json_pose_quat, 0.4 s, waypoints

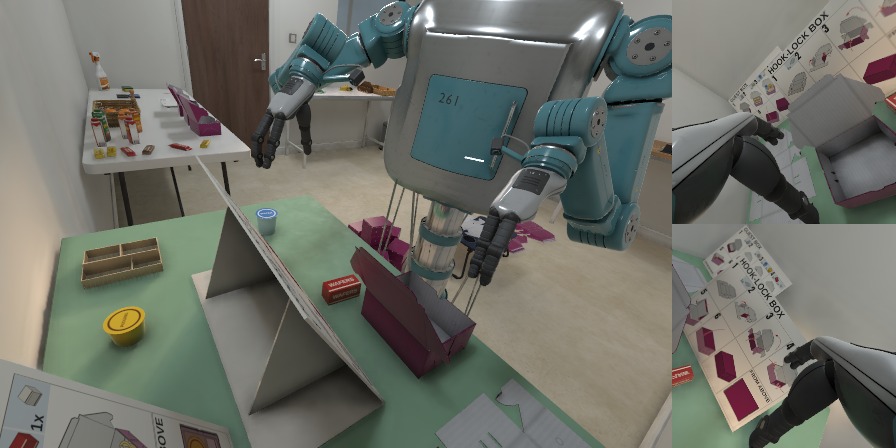R 430 -228 268, 0 0 -100, 100 0 0, 96, tips 15 -12 123, 21 106 124, 4 106 125. L 401 165 213, 9 5 -99, -99 11 -8, 96, tips 15 12 123, 21 -106 124, 4 -106 125. Base. Camera 850 174 465, -72 -47 -51, -59 80 10
{"right": {"position": [0.430, -0.228, 0.268], "rotation": [0.000, -0.707, -0.707, 0.001], "gripper": 0.096, "thumb": [0.015, -0.012, 0.123], "index": [0.021, 0.106, 0.124], "middle": [0.004, 0.106, 0.125]}, "left": {"position": [0.401, 0.165, 0.213], "rotation": [0.049, -0.668, 0.743, -0.012], "gripper": 0.096, "thumb": [0.015, 0.012, 0.123], "index": [0.021, -0.106, 0.124], "middle": [0.004, -0.106, 0.125]}, "base": [0.000, 0.000, 0.000]}

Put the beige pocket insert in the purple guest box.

{"right": {"position": [0.430, -0.227, 0.268], "rotation": [0.000, -0.707, -0.707, 0.000]}, "left": {"rotation": [0.049, -0.668, 0.743, -0.011]}, "base": [0.019, -0.062, 0.172]}
